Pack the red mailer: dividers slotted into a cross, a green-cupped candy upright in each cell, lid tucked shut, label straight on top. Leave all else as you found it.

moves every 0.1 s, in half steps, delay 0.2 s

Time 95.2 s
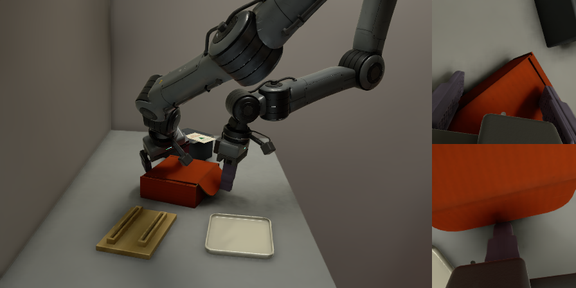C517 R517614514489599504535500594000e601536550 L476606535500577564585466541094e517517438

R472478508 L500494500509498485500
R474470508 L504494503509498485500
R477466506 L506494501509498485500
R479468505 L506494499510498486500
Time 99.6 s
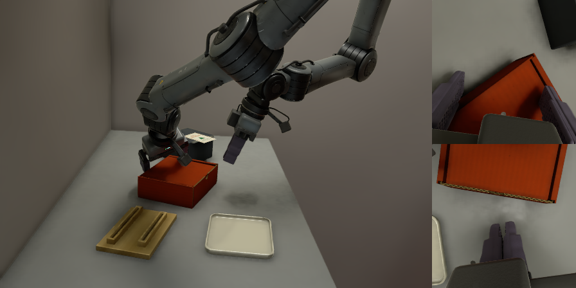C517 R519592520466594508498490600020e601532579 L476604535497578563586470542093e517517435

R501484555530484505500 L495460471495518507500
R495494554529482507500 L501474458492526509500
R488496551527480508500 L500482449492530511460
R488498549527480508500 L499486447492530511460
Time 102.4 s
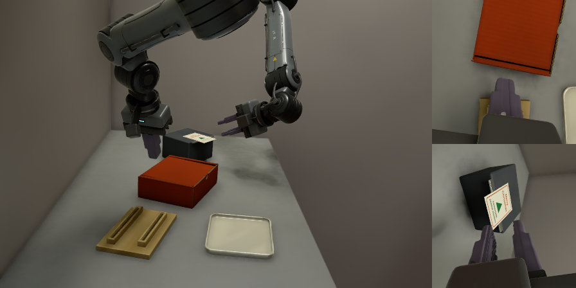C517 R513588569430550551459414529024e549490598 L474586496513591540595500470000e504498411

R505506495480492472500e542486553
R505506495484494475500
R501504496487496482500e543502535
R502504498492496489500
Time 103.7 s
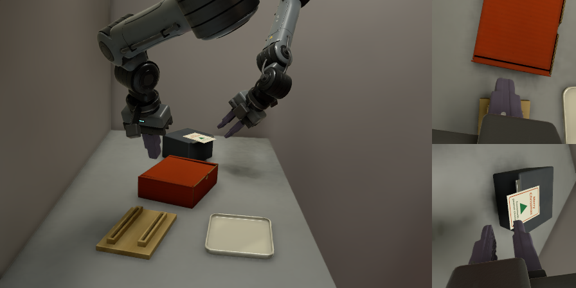C517 R514590568443574535437433539024e563488613 L474586497513591540595500470000e504498411

Re537524510
Re536526506
R500500498e536526502
Re536528500
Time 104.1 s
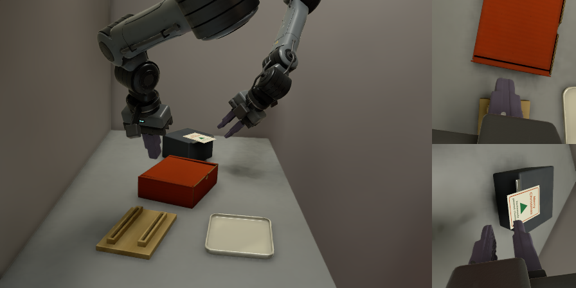C517 R514590568443575535436433539024e572494616 L474586497513591540595500470000e504498411

Re537530498
Re537532494
Re538532490
Re540534488
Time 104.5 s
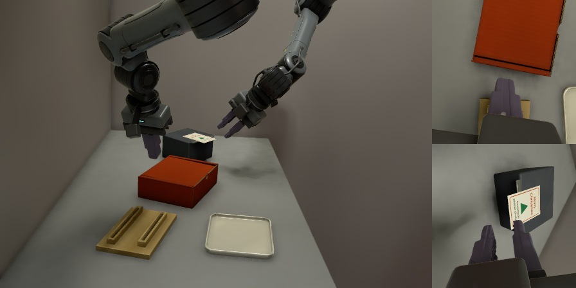C517 R514590568443575535436434539024e581501615 L474586497513591540595500470000e504498411

Re543538485
Re546538481
Re547538475
Re549540472
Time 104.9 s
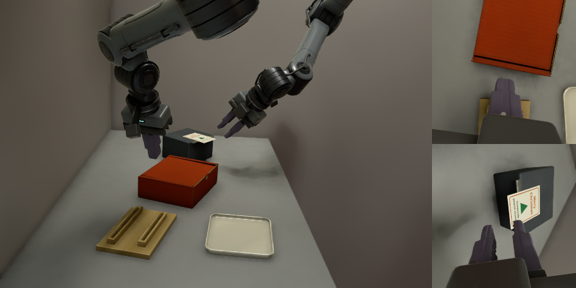C517 R514590568443575535436434539024e591509612 L474586497513591540595500470000e504498411

Re552540468
Re553540462
Re554540456
Re554538452
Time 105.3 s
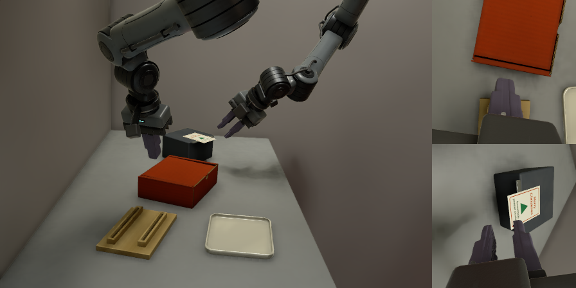C517 R514590568443575535436434539024e603518604 L474586497513591540595500470000e504498411

Re556536444
Re555536436
Re552532431
R500500500e534520453
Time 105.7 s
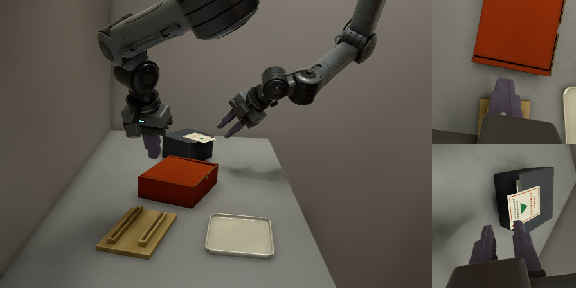C517 R514590568443575535436433539024e615526592 L474586497513591540595500470000e504498411

Re513506482
hold
hold
hold
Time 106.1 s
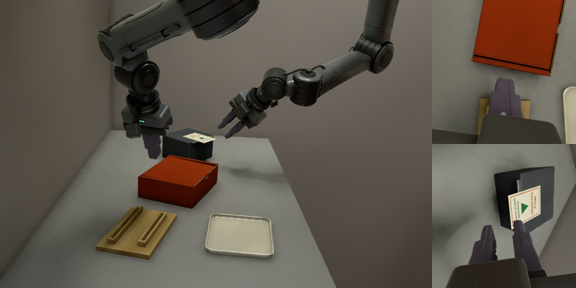C517 R514590568443574535436433539024e619529586 L474586497513591540595500470000e504498411

R498502500503500505500
R495504503507500509500
R495508503512502516500
R493512505516504525500
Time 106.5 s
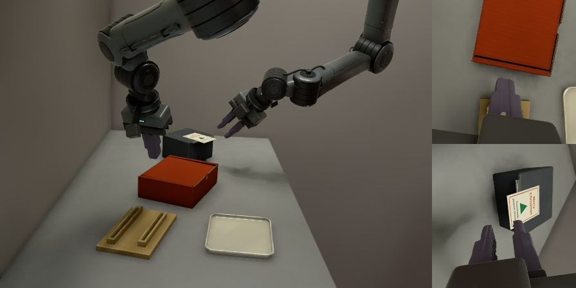C517 R514590568441572536438431538024e619529586 L474586497513591540595500470000e504498411

R493512505519504530500 L500500498
R493512505519504530500
R493512505519504530500
R493512505519504530500
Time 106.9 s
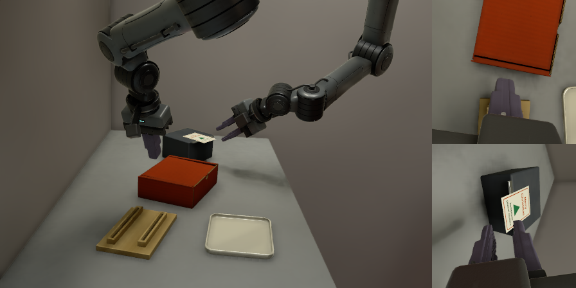C517 R513593569430555545453417529024e617532579 L474586496513591540595500470000e504498411

R495512505521506530500
R495510505521506530500
R493510503520504528500e477516429
R493512507518502527500e472512421
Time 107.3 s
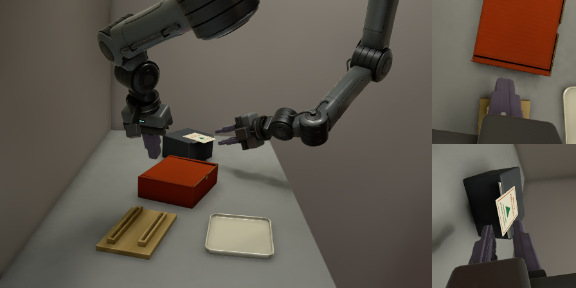C517 R511595570422530555475405517024e612535568 L474586497513591540595500470000e504498411

R488514510515502523500e460508424 L500500500
R477512517514502516500e450502435
R472510520509502510500e455500456
R472508520e465496480
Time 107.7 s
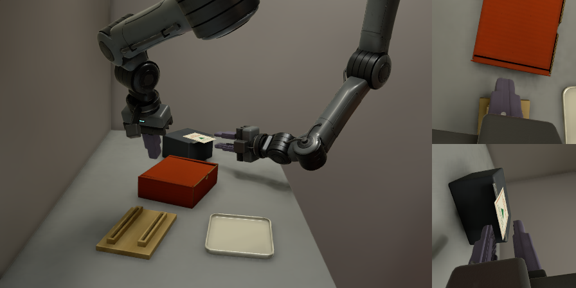C517 R509598572420508559494400504024e604537552 L474586496513591540595500470000e504498411

R481504517500500500500
R488500512
R495502505
hold
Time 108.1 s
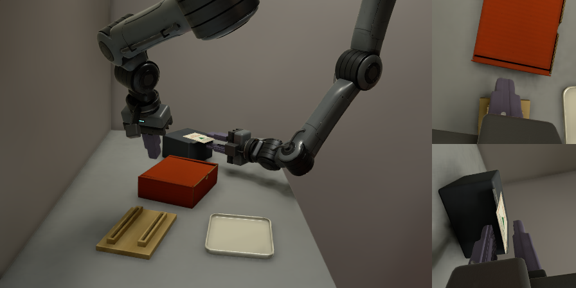C517 R503599576420504559497400502024e599536549 L474586497513591540595500470000e504498411

hold
R500500500500500500476
hold
hold
hold
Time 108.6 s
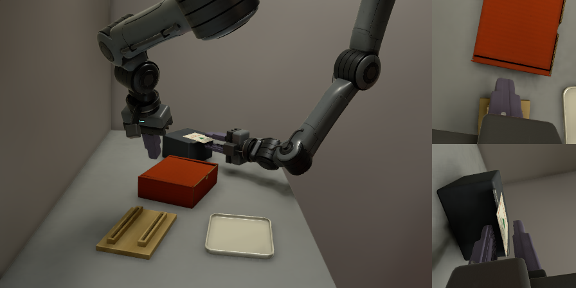C517 R503599576420504559497400502024e598536549 L474586496513591540595500470000e504498411

hold
hold
hold
hold
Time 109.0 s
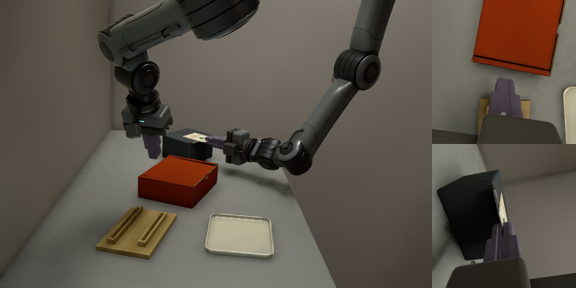C517 R503599576420504559497400502000e598536549 L474586496513591540595500470000e504498411

R500496500
R500492500
R502486498
R505480497
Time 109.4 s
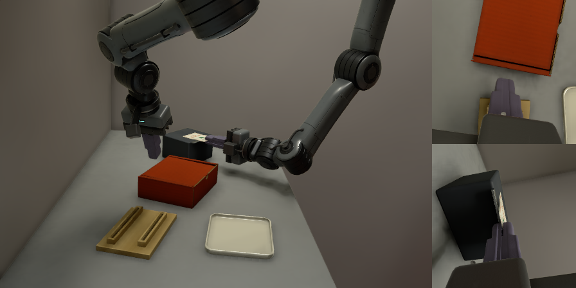C517 R503598576420504560497400502000e599536550 L474586496513591540595500470000e504498411

R510474489
R511466484e542502513
R506470466500496498500e540500504
R495480444498492498500
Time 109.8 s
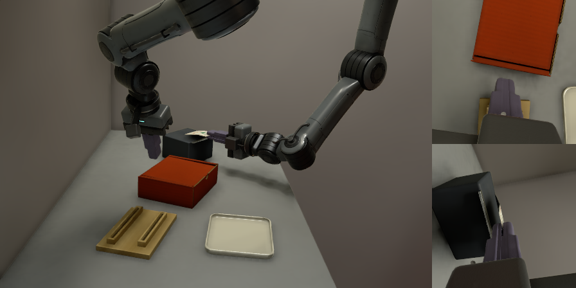C517 R505592574420504559496400502000e607537554 L474586497513591540595500470000e504498411

R482492424497488495500
R474500409495484493500
R473506402495484491500
R473508402497484491500
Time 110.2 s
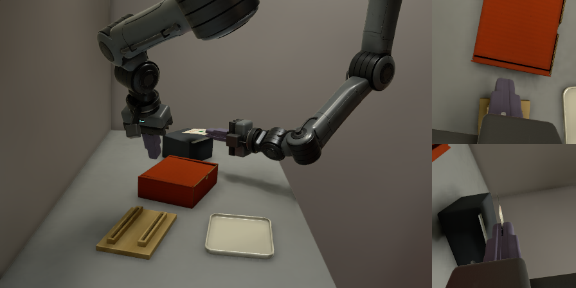C517 R501590558415509552492400504000e609537551 L474586496513591540595500470000e504498411

R472506400495482491500
R471506402495482491500
R473506406495484493500
R475506415495486493500
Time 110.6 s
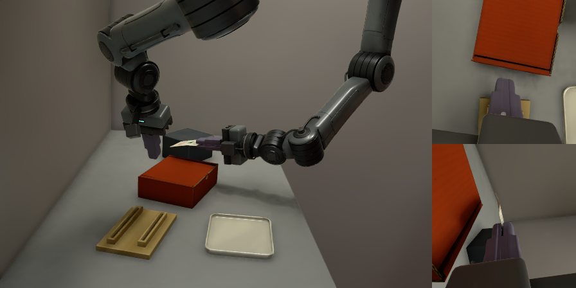C517 R496592537410516540485401505000e606536544 L474586497513591540595500470000e504498411

R482504434497488493500
R489502458499492496500
R495502483
hold
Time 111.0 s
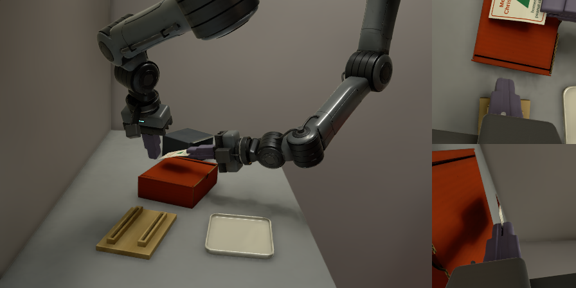C517 R491592522408521532480402506000e602536538 L474586496513591540595500470000e504498411

R500500500
hold
L500502502
R500504500 L502506514
R502510500 L507512532
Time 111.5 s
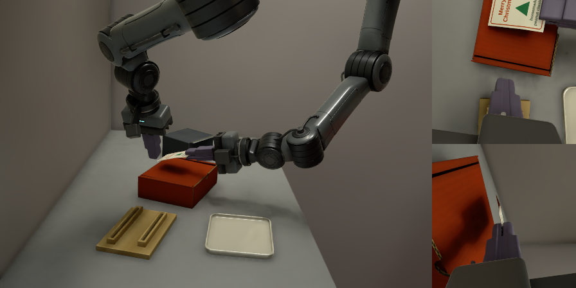C517 R491593521408521532480402506000e602535538 L474586497513591540595500470000e504498411

R504516501500498500500 L513524557500502500500
R506522499 L516534576
R506522501 L520538588500502500500
R502520498 L520540586
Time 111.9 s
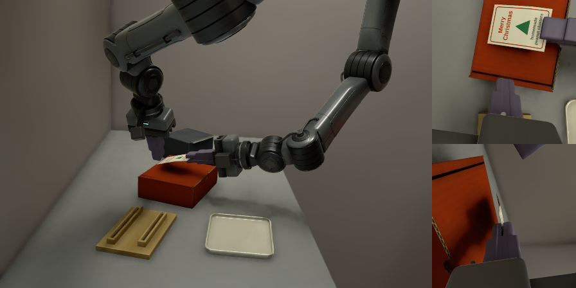C517 R492596521407521531480402506000e601535536 L476591508513591540595500469000e503502422

R502514498 L518538576
R502508498 L516534561
L512530540
L506524523
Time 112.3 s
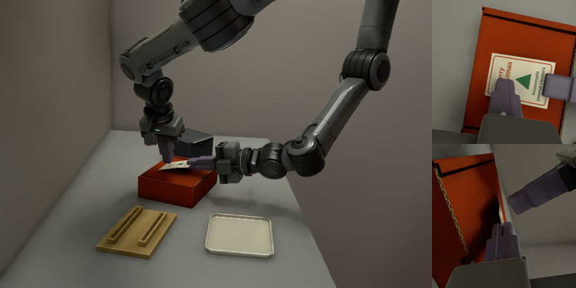C517 R493599521407521531480402506000e599534534 L480599525514591540595500468000e505505440

L503516509
L502510502502502500500
hold
hold
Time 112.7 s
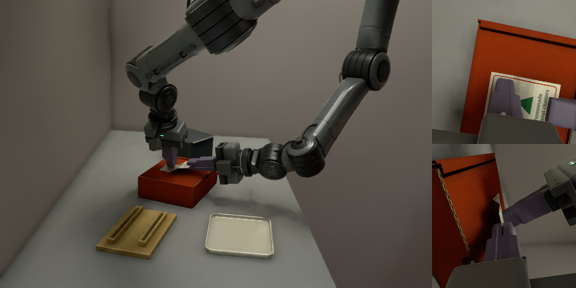C517 R492599521407521531480402506000e599534534 L481603528514591540595500468000e507506444

hold
R500500500500500500514
hold
hold
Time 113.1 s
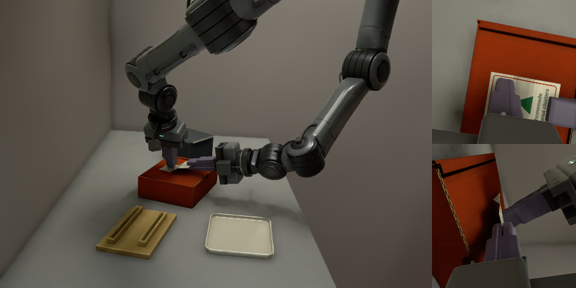C517 R493599521407521531480402506000e599534534 L481603528514591540595500467000e507506444

hold
hold
hold
hold
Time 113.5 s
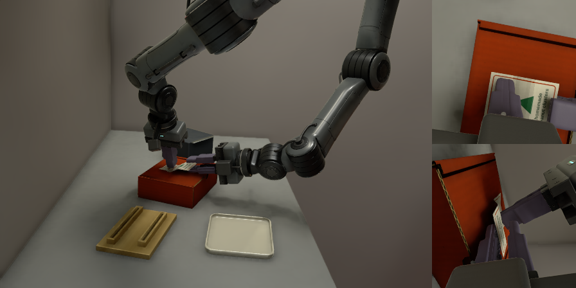C517 R492599521407521531480402506014e599534534 L481603528514591540594500467000e507506444

hold
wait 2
R502500502
hold
hold
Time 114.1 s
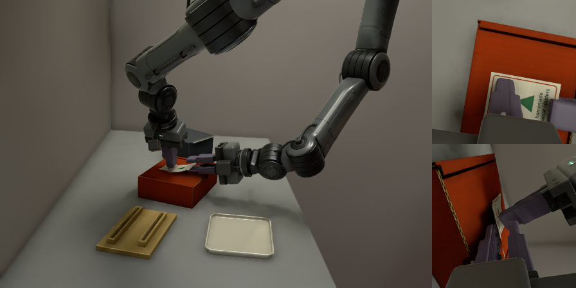C517 R492599521407521531480402506014e599534534 L481603528514591540594500467000e507506444

hold
R506498501
R511498498
R517498495
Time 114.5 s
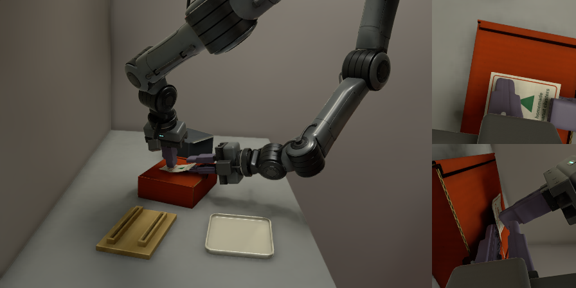C517 R493599521407521531480402506014e600535534 L481603528514591540594500467000e507506444

R523494494
R536490492
R547484485500498500540e538506518
R558470481500500500540 L504500501
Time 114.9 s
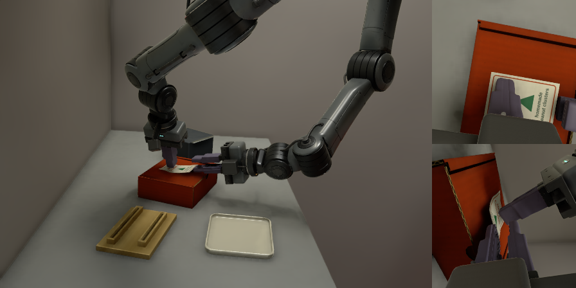C517 R498598519407521531480402506014e605535535 L481603528514591540594500467000e507506444

R566456480500500500540 L506494499
R562444480500500500540 L519490493500500500500
R552436482500500500535 L530492489e500504465
R534446487 L526502490
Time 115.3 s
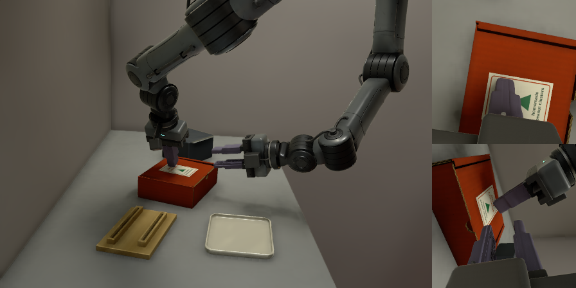C517 R512589515407522531479402506040e617536541 L483602527514591540595500467000e507507441

R521466493 L519510493
R509482497e515498496 L511512498
L502510498
L502500500
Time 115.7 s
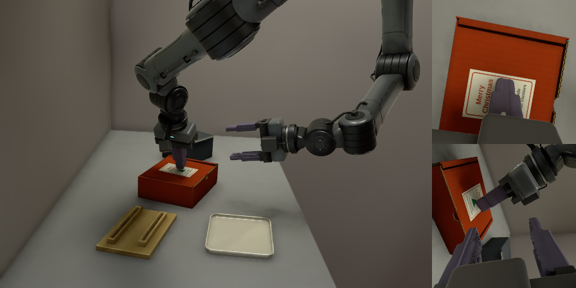C517 R517580513407522531479402506060e624535543 L488603526514591540595500467000e507508438

L504494499
L519490493
L530490489
L530502489
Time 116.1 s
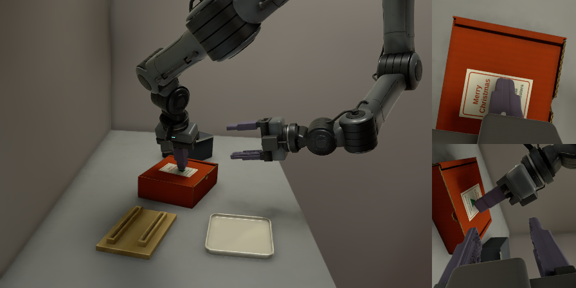C517 R517580513407521531480402506060e624535543 L490602525514591540595500467000e508508435

L521512493
L509514497
L502512500
hold
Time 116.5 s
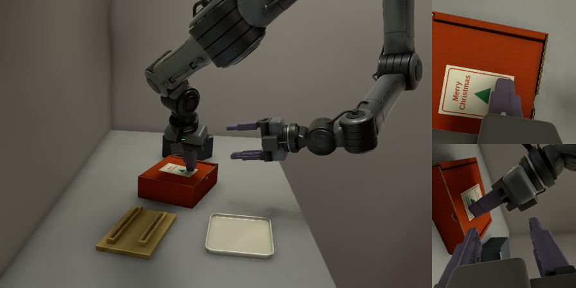C517 R517580513407521531480402506060e624535543 L494603524514591540595500467000e509510432

L500508500
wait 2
L500498500
L499484496500500500540
L495462481500500500540
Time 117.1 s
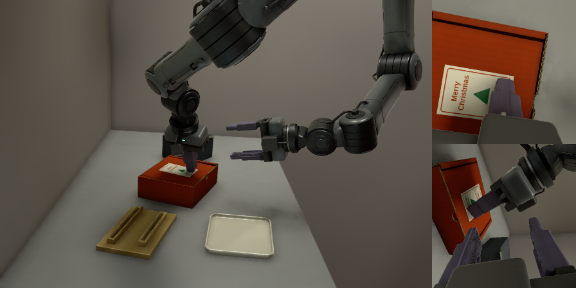C517 R517580513407521531480402506060e624535543 L494603523514591540595500467000e509510432

L490446462500500500540
L488440439500500500540
L484440422500500500540
L484444414500500500540
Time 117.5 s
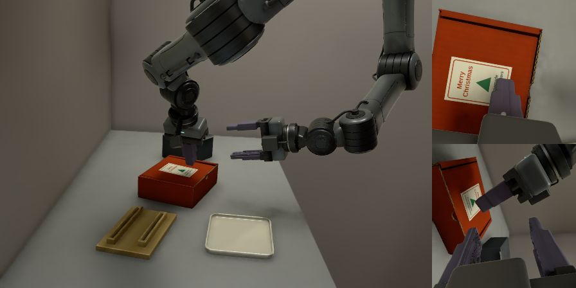C517 R517580513407521531480402506060e624535543 L493594518514591540595500468004e507506421

L485448420500500500534e496462424
L490460440
L492474462
L497488483
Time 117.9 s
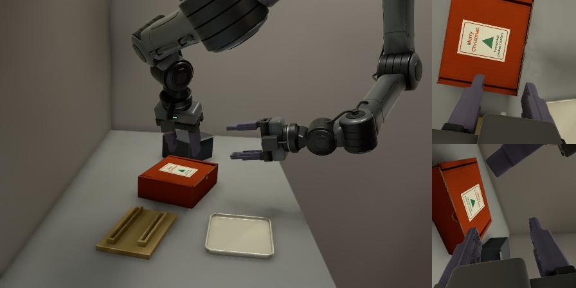C517 R517580513407521531480402506060e624535543 L490582500513591540595501468060e507499405

hold
hold
hold
hold
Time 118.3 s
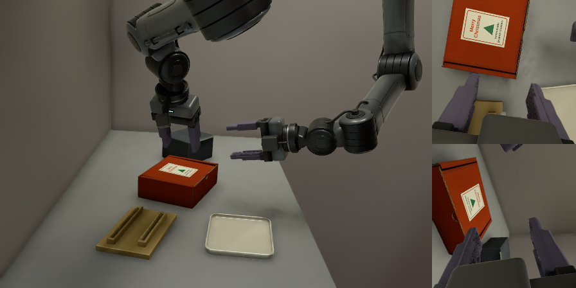C517 R517580513407521531480402506060e624535543 L489580496513591540595500468060e507498403

hold
hold
hold
hold
